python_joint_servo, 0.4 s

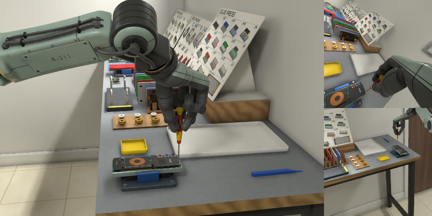R joints 38 19 84 35 -78 -50, 618 -247 146, 9 9 -99, 97 23 11, 1, tips 21 45 148, 31 67 151, 8 63 149, -14 51 69. Torso joints 824. Base. Camera 245 -787 425, 49 80 -35, 85 -52 0
arm.servo_j([0.661, 0.340, 1.463, 0.616, -1.362, -0.872])
arm.gripper.move(0.001)
arm.move_thumb(0.021, 0.045, 0.148)
arm.move_index(0.031, 0.067, 0.151)
arm.move_middle(0.008, 0.063, 0.149)
arm.move_ring(-0.014, 0.051, 0.069)
torso.move(0.824)
base.move(0.000, 0.000, 0.000)

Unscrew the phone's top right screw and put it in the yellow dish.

arm.servo_j([0.548, 0.196, 1.666, 0.262, -1.148, -0.289])
arm.gripper.move(0.000)
arm.move_thumb(0.022, 0.050, 0.147)
arm.move_index(0.030, 0.062, 0.149)
arm.move_middle(0.008, 0.062, 0.149)
